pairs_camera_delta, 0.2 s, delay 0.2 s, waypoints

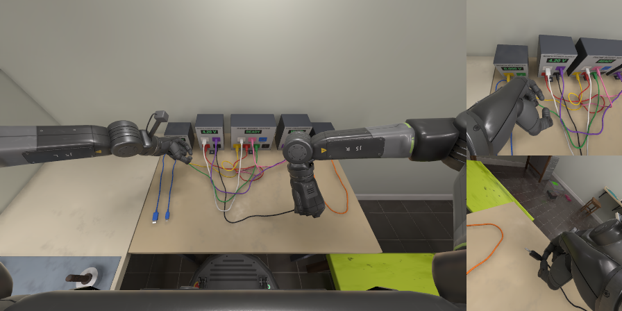R 226 162 528, 8 54 83, 32 78 -54, 0, tips 17 38 107, 19 52 109, 6 45 63, -10 43 57, -22 42 52. L -146 9 591, 66 58 48, 16 52 -84, 8, tips 18 -30 107, 18 -64 108, 7 -43 74, -10 -40 66, -21 -39 59. Base. Head 0 50. Camera 1385, 0 -61 -79

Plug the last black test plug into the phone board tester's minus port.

R: position x=-20 y=-41 z=+10 rotation rx=-0.3 ry=-11.9 rz=-12.8 grip=+1 thumb thumb_x=+1 thumb_y=+7 thumb_z=-4 index index_x=+1 index_y=-7 index_z=-5 middle middle_x=+0 middle_y=+0 middle_z=-1 ring ring_x=-1 ring_y=+0 ring_z=-1 little little_x=+0 little_y=+0 little_z=+0 | L: position x=-1 y=+0 z=+0 rotation rx=-0.1 ry=-0.6 rz=-0.3 thumb thumb_x=+0 thumb_y=+1 thumb_z=+0 index index_x=-1 index_y=-1 index_z=+0 middle middle_x=+0 middle_y=+0 middle_z=-1 ring ring_x=+0 ring_y=+0 ring_z=+0 little little_x=-1 little_y=+0 little_z=-1 | base forward=+0 left=+0 turn_left=+0.0
